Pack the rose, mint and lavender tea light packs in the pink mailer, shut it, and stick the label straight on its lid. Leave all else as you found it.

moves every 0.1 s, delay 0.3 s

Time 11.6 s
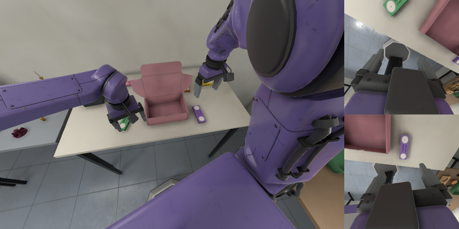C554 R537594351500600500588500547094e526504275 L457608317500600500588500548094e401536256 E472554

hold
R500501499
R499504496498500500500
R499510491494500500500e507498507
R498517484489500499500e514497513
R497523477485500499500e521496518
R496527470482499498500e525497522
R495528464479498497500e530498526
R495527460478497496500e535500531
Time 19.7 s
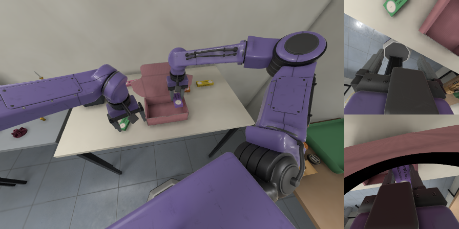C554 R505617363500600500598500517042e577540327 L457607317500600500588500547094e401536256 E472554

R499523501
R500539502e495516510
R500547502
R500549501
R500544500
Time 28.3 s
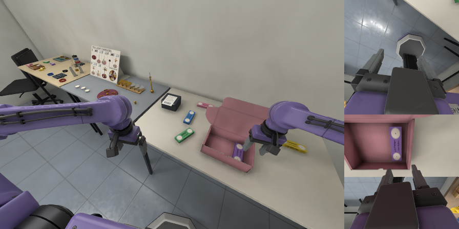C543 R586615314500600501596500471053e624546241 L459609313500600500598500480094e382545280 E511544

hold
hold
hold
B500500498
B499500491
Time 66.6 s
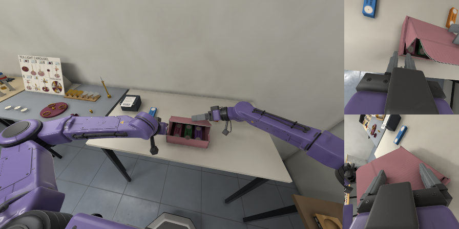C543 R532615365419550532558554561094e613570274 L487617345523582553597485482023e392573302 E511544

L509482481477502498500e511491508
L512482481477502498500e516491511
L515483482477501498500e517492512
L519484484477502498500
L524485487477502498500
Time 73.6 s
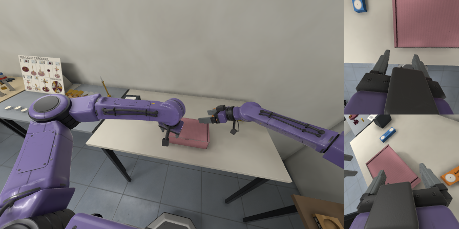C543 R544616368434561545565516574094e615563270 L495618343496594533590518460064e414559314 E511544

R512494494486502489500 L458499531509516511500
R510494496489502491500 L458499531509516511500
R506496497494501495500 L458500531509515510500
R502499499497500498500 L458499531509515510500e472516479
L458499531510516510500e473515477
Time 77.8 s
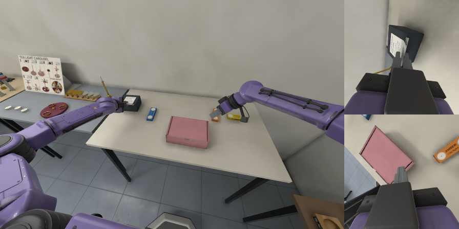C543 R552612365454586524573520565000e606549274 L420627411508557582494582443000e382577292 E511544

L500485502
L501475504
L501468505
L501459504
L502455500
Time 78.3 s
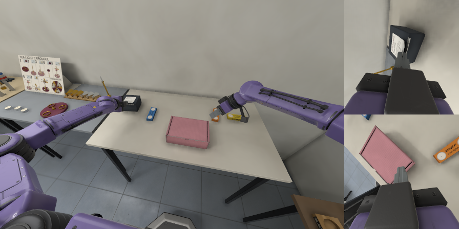C543 R552612365454586524573520565000e606549274 L420625412508557581494582443000e382576292 E511544

L513458492
L526466484
L541481478500501500500
L550493474e502500503
L555501472500502500500
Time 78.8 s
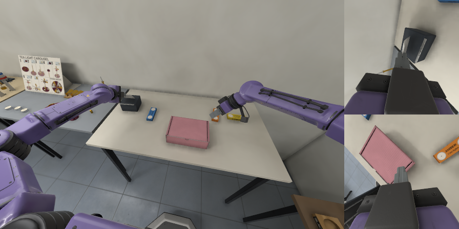C543 R552612365454586524573520565000e606549274 L421608412508557582494582443000e382572291 E511544

L555503472
L555503472500502500500
L555503472500502500500
L555502472500502500500
L555502472500502500500e517499518
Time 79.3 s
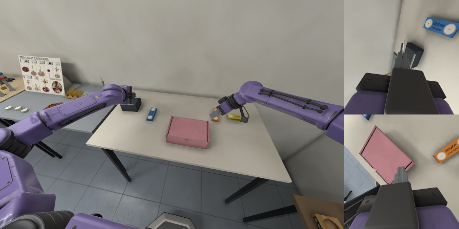C543 R552612365454586524573520565000e606549274 L443604401509557581493582443000e383571293 E511544

L556503471
L555504471500502500500
L555502472500502500500
L555503472
L555502472500502500500e535495523
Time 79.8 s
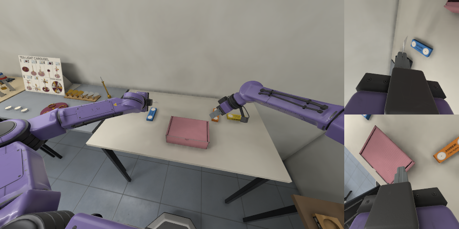C543 R552612365454586524573520565000e606549274 L468605388511557581492582443000e390569300 E511544

L555503472e537496522
L555503472500502500500e541497521
L555503471e545497520
L555502471499502500500e547496517
L553502472e548497514
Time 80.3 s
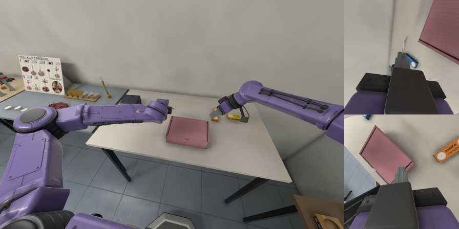C543 R552612365454586524573520565000e606549274 L493606375513557581490582444000e405566311 E511544

L546502476500502499500e543499510
L536502481
L521501489
hold
hold
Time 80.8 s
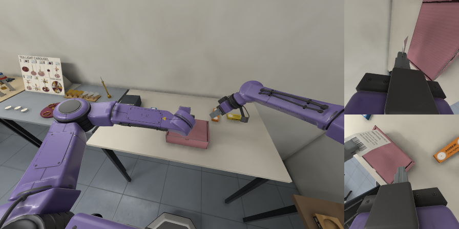C543 R552612365454586524573520565000e606549274 L518607362515558580489582444000e426565318 E511544

L499500500
hold
L500501500
L500506499
R498500500 L499512498
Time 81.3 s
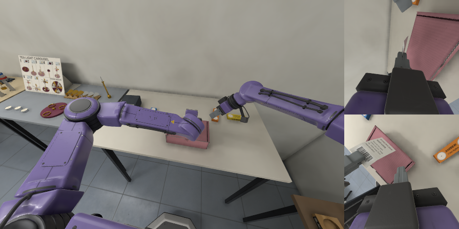C543 R552612365454586524573520565000e606549274 L523607359516557580489582444000e431565319 E511544

R488504502 L498519496
R475508505 L498522494
R459513508 L497523491e502511501
R448517511 L497523489e502511501
R445522511 L497523488e502512501
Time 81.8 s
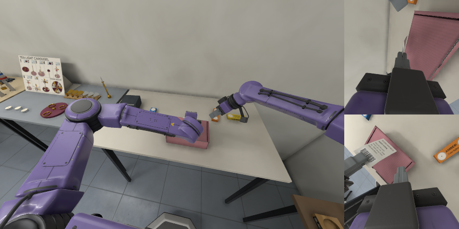C543 R551612365454586524573520565000e605549275 L523611359516557580489582444000e431566319 E511544

R450524510 L498522489e502510501
R465526507 L498519491e501510501
R481524503 L499515494e501508500
R494521501 L499508497
R499518499
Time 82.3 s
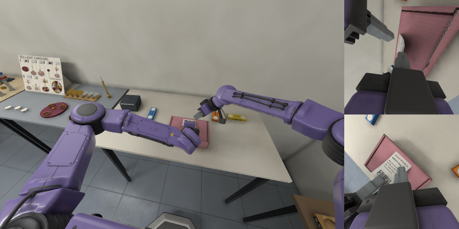C543 R530620369455586524573520565000e593551284 L522621354516557580489582444000e432571320 E511544

R501509500 L500499500
hold
R500503500
hold
hold
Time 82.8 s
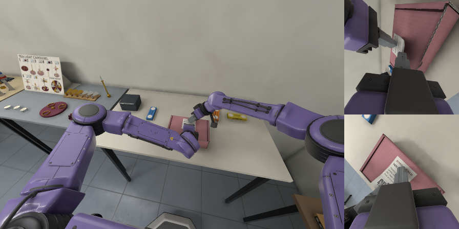C543 R525627370454586524573520565000e589554287 L521624353516557580489582444000e432571320 E511544

L500500500500500501513
hold
hold
hold
hold
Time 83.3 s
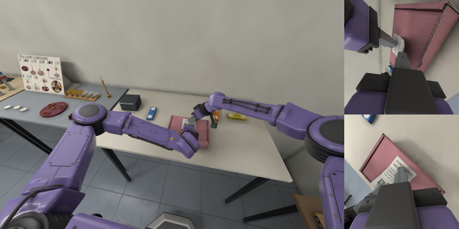C543 R525628370454585525573520565000e589554288 L521624353516557580489582444000e432571320 E511544

hold
L500498497
L499494492
L494488487
L487481484
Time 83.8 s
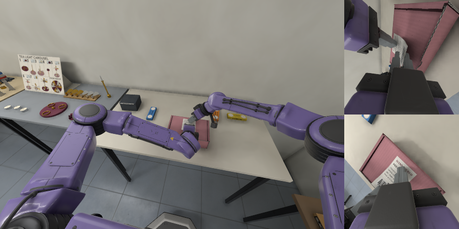C543 R525627371454585525573520565000e589554288 L521624353516557580488582444014e432571320 E511544

R500498499 L477477491e476488495
R499492496 L466475505e462489491
R497489488 L458477519e450494487
R495492477 L454477525e445494482
R495501473 L454478526e448496479
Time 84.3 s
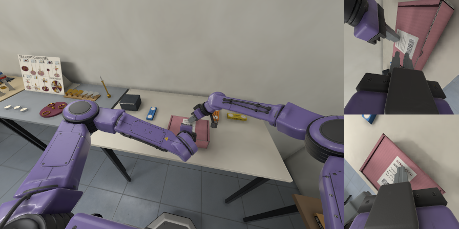C543 R525627370454586525573520565000e589554287 L516617348516557580488582444014e428567319 E511544

R497510480 L454477526500500500500e452498476
R498512490 L455477527
L454478527
R499499498 L457480525
R499491495 L464483520
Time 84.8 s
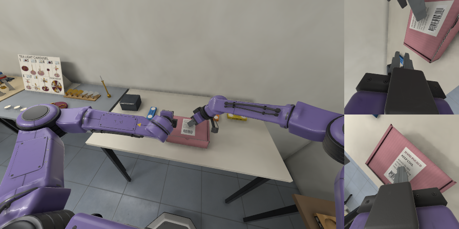C543 R523627362454585525573520565000e592549284 L495606359516557580488582444014e405565311 E511544

R497488487 L476488513
R496491477 L489494506
R495501474
R497511480 L500500500
R498513490
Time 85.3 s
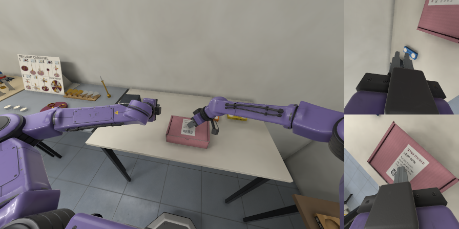C543 R523625358454586525573520565000e593547282 L479598368516557580488582444014e390565300 E511544

hold
R499496499
R500481500
R500476500
R500482500
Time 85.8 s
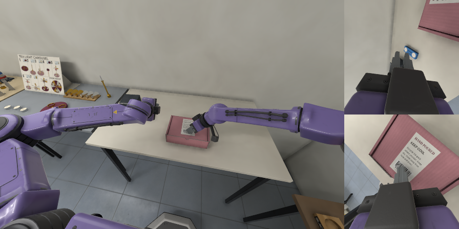C543 R521628352454586525573520565000e594544280 L478598368516557580488582444014e389565299 E511544

hold
hold
hold
hold
R510494496500500500540 L500500500500500500540
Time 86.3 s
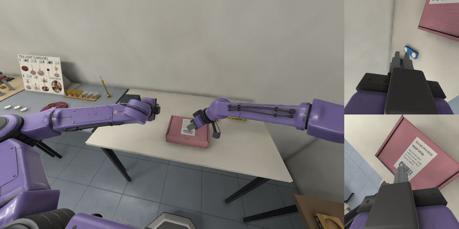C543 R521621352454586525573520565000e594541278 L478598368516557580488582444014e389565299 E511544

R521489490500500500540 L500500500500500500540
R535481484500500500540e530495474 L501500500500500500540
R543477479500500500540e536496466 L501499499500500500540
R549474477500500500540
R550474476500500500523
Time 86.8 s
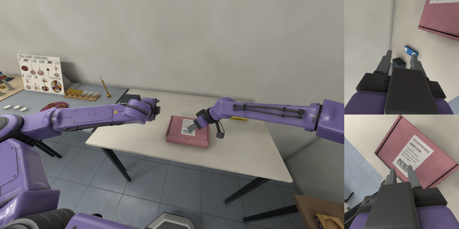C543 R526619349454586524573520565042e597540276 L479598368516557580488582444068e390565299 E511544

R550473476
R548474477
R541477480
R532483484
R519490491
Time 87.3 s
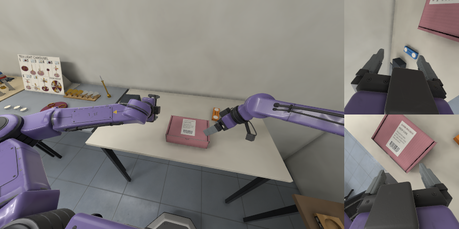C543 R548607339454585525573520565094e613539258 L479598368516557580488582444094e389565299 E511544

hold
hold
hold
hold
R500500499
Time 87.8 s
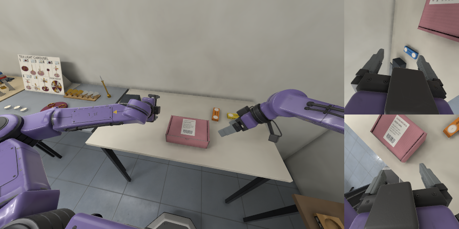C543 R558601334454585525573520565094e620541246 L479598368516557580488582444094e389565299 E511544

hold
hold
hold
hold
hold
hold
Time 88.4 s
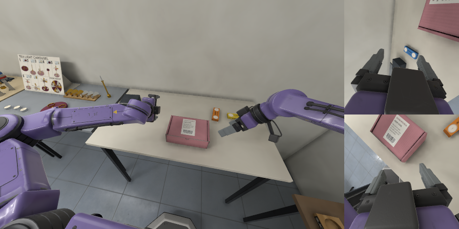C543 R558601334454585525573520565094e620541246 L479598368516557580488582444094e389565299 E511544

hold
hold
hold
hold
hold
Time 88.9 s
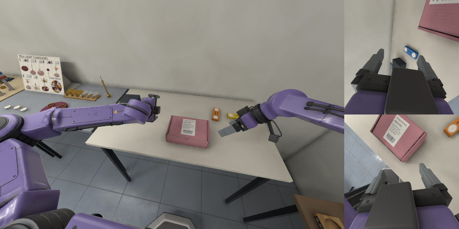C543 R558601334454585525573520565094e620541246 L479598368516557580488582444094e389565299 E511544

done
